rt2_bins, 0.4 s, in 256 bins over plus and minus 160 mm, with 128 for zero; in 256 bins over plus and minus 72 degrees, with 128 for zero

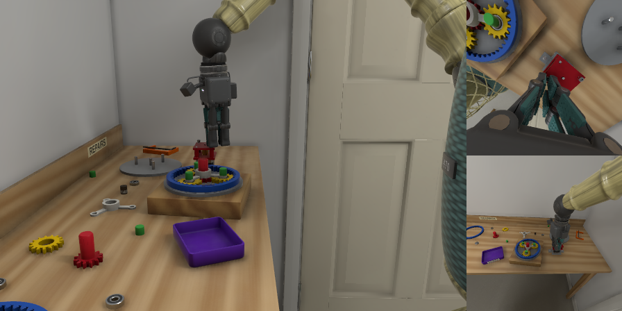R 634 -259 94, -4 -3 -100, 53 -85 0, 6. Camera 392 642 295, 21 -94 -25, -98 -22 0

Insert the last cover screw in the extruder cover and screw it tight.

0 128 139 128 128 128 37 255
